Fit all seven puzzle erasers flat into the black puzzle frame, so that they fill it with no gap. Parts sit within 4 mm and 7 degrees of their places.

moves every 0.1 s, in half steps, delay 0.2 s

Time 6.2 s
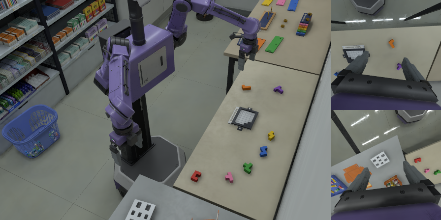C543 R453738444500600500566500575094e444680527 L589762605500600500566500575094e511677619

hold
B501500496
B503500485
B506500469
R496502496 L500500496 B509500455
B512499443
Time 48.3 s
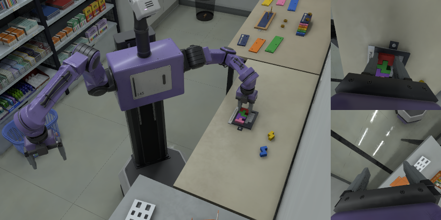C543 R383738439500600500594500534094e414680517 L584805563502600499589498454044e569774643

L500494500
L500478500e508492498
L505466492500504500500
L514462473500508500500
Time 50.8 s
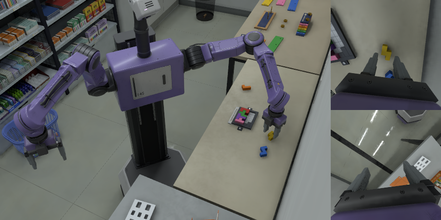C543 R383738439500600500594500534094e414681517 L606802520500600500564499423044e594728601

L500522500
hold
hold
hold
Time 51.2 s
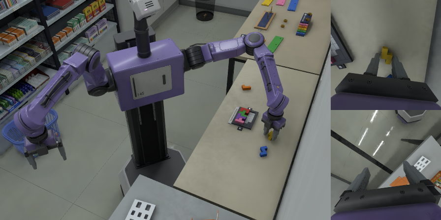C543 R383738439500600500594500534094e414681517 L607806520500600500564500423036e594728600

L500500500500500500485
hold
hold
hold
hold
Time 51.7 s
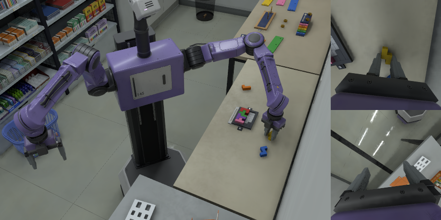C543 R383738439500600500594500534094e414681517 L606806520500600500564500423028e594728600

hold
L500484500
L500470500500498500500
L496462504500482500500
L491464511500460502500
L483464521500438502500
L476464530502422500500e498514540
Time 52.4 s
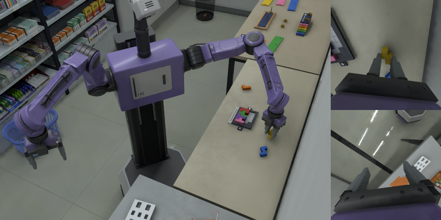C543 R383738439500600500594500534094e414681517 L606801520500600500569499428028e593728602

L470470536502414500500e499528548
L466476540502412500500e501554546
L465484542500412502500e499572548
L465490546502412500500
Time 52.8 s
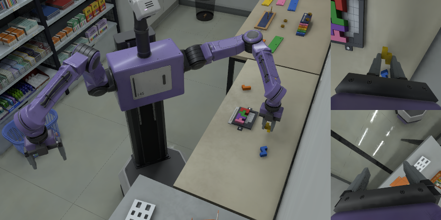C543 R383738439500600500594500534094e414681517 L602795526500600500595499469028e593733610

L463496546502412500500
L463500546502412500500
L463506546500410500500
L463510546502410500500
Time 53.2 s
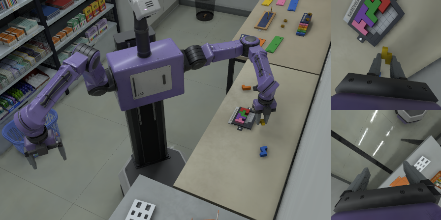C543 R383738439500600500594500534094e414680517 L595793533500600500597500523028e592747618

L465516544502414500500
L468520540502420502500
L476522532500434502500
L483520523500450500500
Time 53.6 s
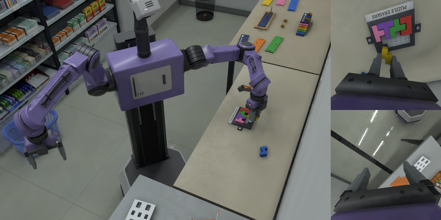C543 R383738439500600500594500534094e414680517 L589795541501600500571499571028e588757625

L491516513500470500500
L496510504
hold
hold
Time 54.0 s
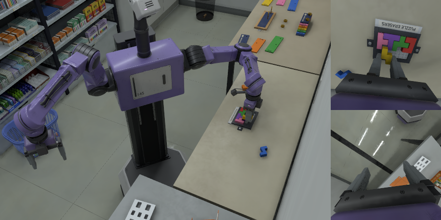C543 R383738439500600500594500534094e414680517 L586799545500600500547500588028e586759628

L500500500
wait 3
L500502500502500500500
L500504500
L500508500
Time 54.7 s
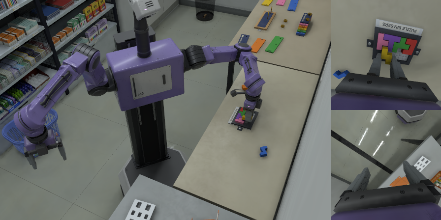C543 R383738439500600500594500534094e414680517 L586799545500600500547500588028e586759628

L500510500
L500512500
L500514500
L500514500
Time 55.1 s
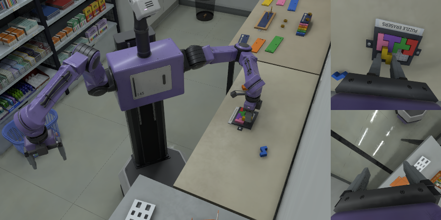C543 R383738439500600500594500534094e414680517 L586801545500600501547499588028e586759628

L500514500
L500512500
L500512500
L500510500
